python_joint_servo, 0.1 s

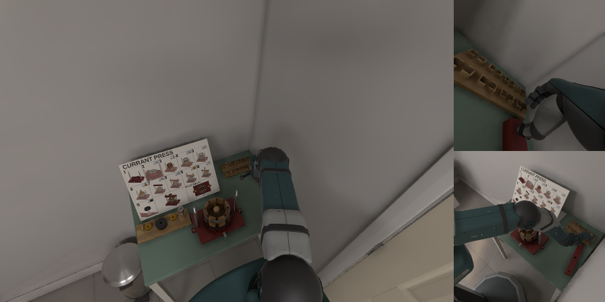R joints 26 90 63 -28 -9, 695 -301 42, 24 -22 -95, 90 -31 30, 42, tips 12 19 124, 21 77 125, 4 77 125. Torso joints 842. Base. Camera 14 143 1014, 64 -26 -72, -38 -93 0
arm.servo_j([0.457, 1.574, 1.100, -0.488, -0.157])
arm.gripper.move(0.042)
arm.move_thumb(0.012, 0.019, 0.124)
arm.move_index(0.021, 0.077, 0.125)
arm.move_middle(0.004, 0.077, 0.125)
torso.move(0.842)
base.move(0.000, 0.000, 0.000)

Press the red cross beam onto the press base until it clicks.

arm.servo_j([0.421, 1.550, 1.171, -0.525, -0.113])
arm.gripper.move(0.047)
arm.move_thumb(0.018, 0.015, 0.125)
base.move(0.000, 0.000, 0.001)
